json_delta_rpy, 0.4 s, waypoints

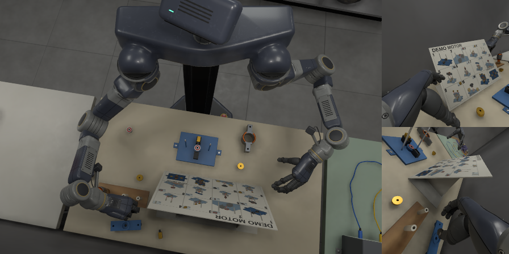R 524 -284 985, 24 -3 -97, 11 99 -1, 32, tips 15 23 124, 24 70 126, 6 70 126, -10 40 66, -22 39 60. L 396 284 1013, 6 -62 -78, -88 33 -33, 96, tips 15 12 123, 21 -106 124, 4 -106 125, -13 -107 122, -28 -104 102. Base. Camera 501 -35 2010, -27 -1 -96, 0 100 -1

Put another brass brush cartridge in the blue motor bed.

{"right": {"position": {"x": 81.4, "y": 41.0, "z": -34.3}, "rotation": {"roll": 0.7, "pitch": 3.1, "yaw": 3.7}, "thumb": {"thumb_x": 0.1, "thumb_y": -0.2, "thumb_z": 0.0}, "middle": {"middle_x": 0.0, "middle_y": 0.1, "middle_z": 0.0}, "ring": {"ring_x": 0.0, "ring_y": 0.0, "ring_z": -0.4}, "little": {"little_x": 0.2, "little_y": 0.0, "little_z": 0.1}}, "left": {"position": {"x": 0.5, "y": 0.2, "z": -0.3}}}
